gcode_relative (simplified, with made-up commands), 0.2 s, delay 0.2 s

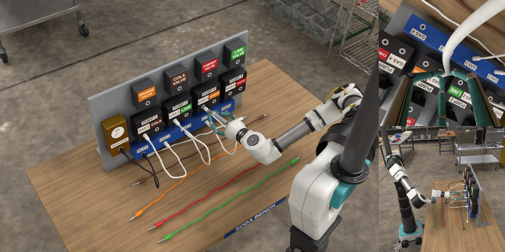R 631 -276 169, 95 -22 -24, 22 98 0, 3, tips 0 -8 199, 7 4 200, -7 4 199. Base. Camera -214 737 1492, 47 -50 -73, -73 -68 -1

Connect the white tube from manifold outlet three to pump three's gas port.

G91 G1 X3.2 Y-0.9 Z0.3 A0.0 B0.0 C0.0 S35.6
M100 (thumb) 0.0 3.1 -1.5
M100 (index) -3.5 -2.0 -2.5
M100 (middle) 3.5 -2.0 -2.5
